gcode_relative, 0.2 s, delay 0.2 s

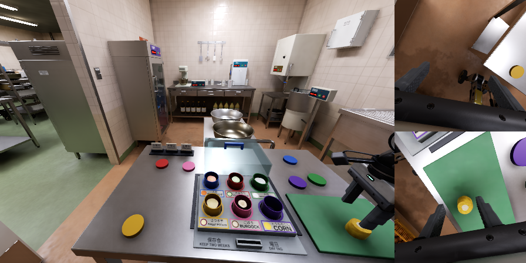R 313 -428 100, 1 1 -100, 93 -37 1, 58. L 307 428 219, 14 4 -99, 26 -96 -1, 110. Base. Camera 131 -6 430, 89 -6 -45, -7 -100 0

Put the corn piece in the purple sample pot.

T1 G91 G1 X-1.7 Y-5.8 Z-2.3
